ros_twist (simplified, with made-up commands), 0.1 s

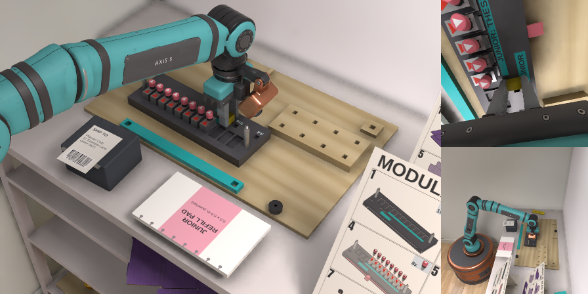R 808 -165 871, 1 0 -100, 100 -10 1, 23. Camera -62 -721 1820, 59 39 -71, 55 -84 -1

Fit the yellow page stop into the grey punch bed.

twist: {linear: {x: -0.003, y: -0.002, z: 0.013}, angular: {x: 0.01, y: -0.03, z: 0.00}}
gripper: {position: 0.035}
